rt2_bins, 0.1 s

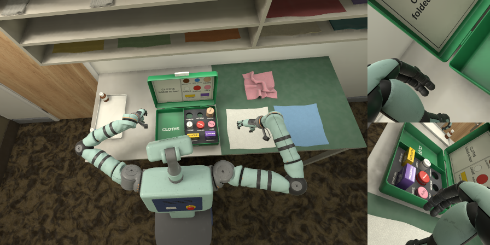R 367 -379 182, 0 0 -100, 46 89 0, 48, tips 13 9 104, 18 69 106, 3 70 105. L 498 203 133, 0 0 -100, -98 18 0, 38, tips 13 -14 104, 18 -65 105, 4 -65 105. Base. Camera -11 -97 1209, 40 5 -92, -4 -100 -7

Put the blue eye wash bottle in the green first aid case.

0 128 128 128 128 128 128 102 128 128 128 128 128 128 128 128 128 126 144 127 127 127 132 134 128 128 128 128 128 128 128 128 128 128 128 128
